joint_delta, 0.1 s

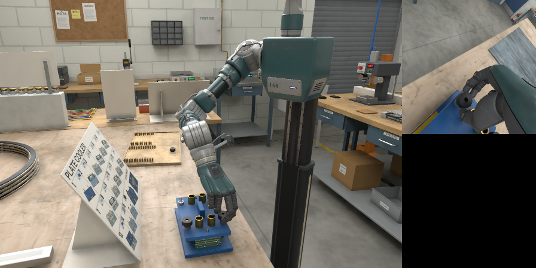R joints 47 18 -60 84 64 -64 -28, 529 95 92, 2 0 -100, 22 98 0, 27, tips 14 28 124, 24 71 126, 6 69 125, -9 40 62, -21 40 56. Torso joints 874. Base. Camera 1042 529 545, -67 -67 -32, -71 71 0

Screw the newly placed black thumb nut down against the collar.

R552457488377665415193495t501502501i500495500m500497501r499500504l500499504 B500500500
